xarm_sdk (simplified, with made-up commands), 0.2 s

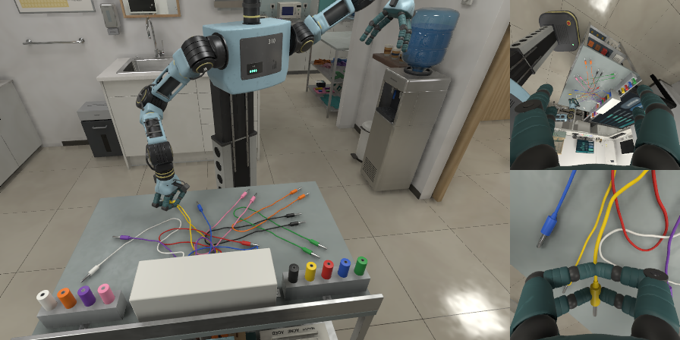R 204 -470 49, 1 0 -100, 44 -90 1, 0, tips 19 -4 107, 19 5 107, -19 11 107, -19 -11 107. L 452 227 546, -1 -41 -91, 100 -3 0, 112, tips 19 66 131, 19 -66 131, -19 -66 131, -19 66 131. Base. Camera 991 -684 734, -66 49 -57, 60 80 -1
right.set_servo_cartesian([204.2, -469.7, 48.8, 179.5, -0.4, 26.3])
right.set_gripper_position(0)
right.move_thumb(18.6, -4.0, 106.5)
right.move_index(18.6, 5.3, 106.6)
right.move_middle(-18.6, 11.5, 106.6)
right.move_ring(-18.6, -10.6, 106.9)
left.set_servo_cartesian([451.9, 227.4, 545.7, -180.0, 23.9, 88.3])
left.set_gripper_position(850)
left.move_thumb(18.6, 66.1, 131.0)
left.move_index(18.6, -66.1, 131.0)
left.move_middle(-18.6, -66.1, 131.0)
left.move_ring(-18.6, 66.1, 131.0)
base.move(0.0, 0.0, 0.0)

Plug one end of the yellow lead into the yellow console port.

right.set_servo_cartesian([248.4, -446.6, 65.3, 179.1, -0.5, 49.3])
right.set_gripper_position(2)
right.move_thumb(18.6, 10.1, 91.7)
right.move_index(18.6, -14.8, 83.1)
right.move_middle(-18.6, -11.1, 83.0)
right.move_ring(-18.6, 11.4, 83.1)
left.set_servo_cartesian([452.2, 227.0, 545.7, -179.9, 23.9, 88.2])
